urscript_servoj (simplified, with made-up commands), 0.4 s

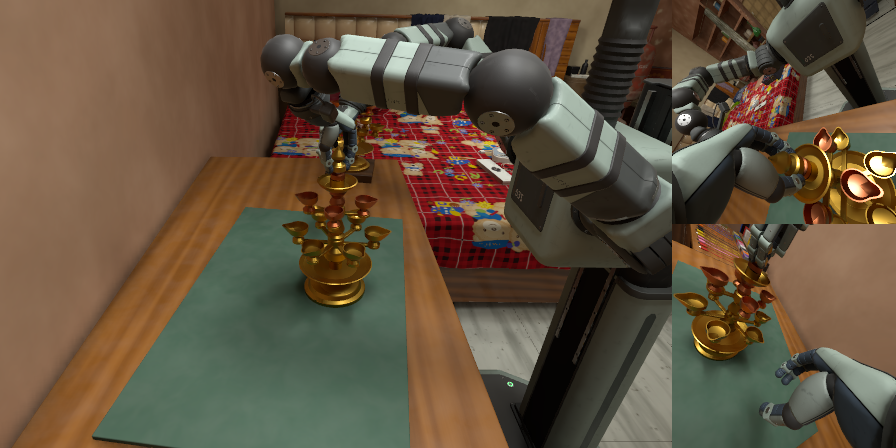R joints 149 49 45 112 40 -23 -49, 481 -180 208, -9 12 -99, 84 55 -1, 35, tips 13 16 104, 20 63 105, 5 63 105, -8 34 55. L joints 131 7 45 58 -4 -94 -98, 491 16 275, 0 -1 -100, 70 71 0, 19, tips 12 -22 104, 20 -55 106, 5 -52 105, -8 -35 47. Torso joints 618. Base. Camera 508 693 547, -2 -87 -50, -100 1 2
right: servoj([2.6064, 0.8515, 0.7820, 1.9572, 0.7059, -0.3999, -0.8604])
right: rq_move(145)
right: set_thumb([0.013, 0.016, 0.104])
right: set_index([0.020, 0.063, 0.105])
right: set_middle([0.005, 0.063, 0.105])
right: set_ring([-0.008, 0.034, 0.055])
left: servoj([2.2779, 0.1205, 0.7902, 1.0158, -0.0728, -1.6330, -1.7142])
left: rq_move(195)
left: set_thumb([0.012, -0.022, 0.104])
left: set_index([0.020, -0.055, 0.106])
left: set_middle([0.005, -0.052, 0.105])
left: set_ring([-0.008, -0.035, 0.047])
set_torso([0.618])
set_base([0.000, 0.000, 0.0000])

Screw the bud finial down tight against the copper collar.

right: servoj([2.6053, 0.8507, 0.7823, 1.9564, 0.7054, -0.4002, -0.8602])
right: rq_move(144)
right: set_thumb([0.013, 0.015, 0.104])
right: set_index([0.020, 0.062, 0.105])
right: set_middle([0.005, 0.063, 0.106])
left: servoj([2.3409, 0.1850, 0.7912, 1.1502, 0.0069, -1.4596, -1.5975])
left: rq_move(187)
left: set_thumb([0.012, -0.020, 0.104])
left: set_index([0.020, -0.056, 0.105])
left: set_middle([0.004, -0.053, 0.104])
left: set_ring([-0.008, -0.035, 0.048])
set_base([0.000, 0.000, 0.0001])
